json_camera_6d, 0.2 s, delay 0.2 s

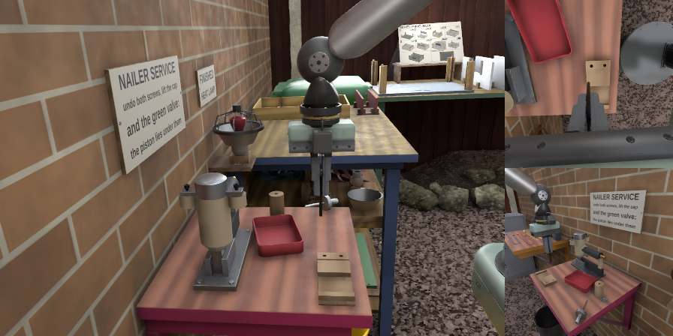R 124 36 737, 5 95 30, 99 -3 -10, 4. Camera 441, -6 -95 -32
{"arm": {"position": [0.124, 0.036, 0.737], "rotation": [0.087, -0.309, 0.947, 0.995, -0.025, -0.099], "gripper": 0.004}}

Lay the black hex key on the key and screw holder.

{"arm": {"position": [0.165, 0.099, 0.762], "rotation": [0.222, -0.323, 0.920, 0.973, 0.016, -0.229], "gripper": 0.000}}
